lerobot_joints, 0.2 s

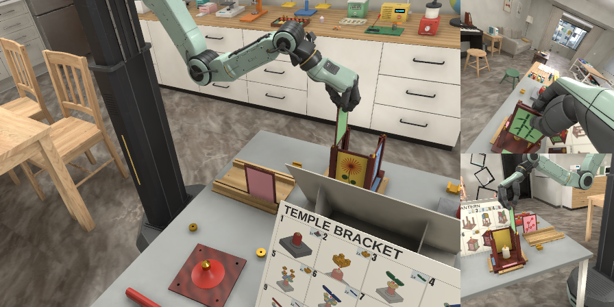R joints 10 24 96 10 -77 7, 739 -42 292, 12 21 -97, 98 -19 8, 0, tips 20 46 148, 31 64 150, 8 65 150, -13 51 67. Torso joints 766. Base. Camera 875 -981 824, -40 69 -60, 90 42 -11
{"j1.pos": 9.6, "j2.pos": 23.8, "j3.pos": 95.8, "j4.pos": 10.0, "j5.pos": -77.1, "j6.pos": 7.2, "grip.pos": 0, "thumb_x.pos": 19.6, "thumb_y.pos": 46.2, "thumb_z.pos": 148.2, "index_x.pos": 30.7, "index_y.pos": 64.2, "index_z.pos": 150.3, "middle_x.pos": 7.9, "middle_y.pos": 65.3, "middle_z.pos": 149.6, "ring_x.pos": -13.5, "ring_y.pos": 50.9, "ring_z.pos": 67.2, "t1.pos": 765.7, "forward.pos": 0.0, "left.pos": 0.0, "turn_left.pos": 0.0}

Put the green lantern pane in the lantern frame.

{"j1.pos": 9.6, "j2.pos": 23.5, "j3.pos": 95.3, "j4.pos": 10.0, "j5.pos": -76.3, "j6.pos": 7.0, "grip.pos": 0, "thumb_x.pos": 20.8, "thumb_y.pos": 58.2, "thumb_z.pos": 144.2, "index_x.pos": 29.0, "index_y.pos": 58.0, "index_z.pos": 148.0, "middle_x.pos": 7.6, "middle_y.pos": 60.9, "middle_z.pos": 147.5, "ring_x.pos": -13.5, "ring_y.pos": 50.9, "ring_z.pos": 67.2, "t1.pos": 765.6, "forward.pos": 0.0, "left.pos": 0.0, "turn_left.pos": 0.0}
